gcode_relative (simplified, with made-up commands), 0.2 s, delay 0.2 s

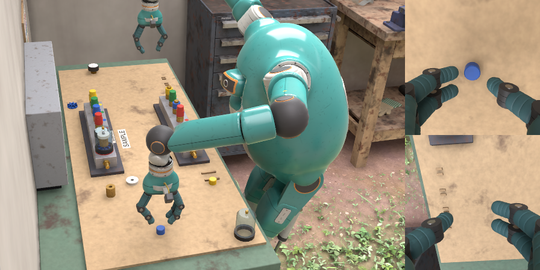R 420 -299 201, 0 0 -100, 99 17 0, 43, tips 0 -31 145, 12 29 147, -12 29 147. L 405 492 60, 0 0 -100, 98 18 0, 32, tips 0 25 145, 12 -24 146, -12 -24 146. Base. Camera 444 1580 973, -11 -85 -52, -99 10 5

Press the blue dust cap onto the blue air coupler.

T1 G91 G1 X0.0 Y0.0 Z0.0 A0.0 B0.0 C0.0 S42.8
T2 G91 G1 X0.4 Y0.0 Z-14.3 A0.0 B0.0 C0.0 S31.7
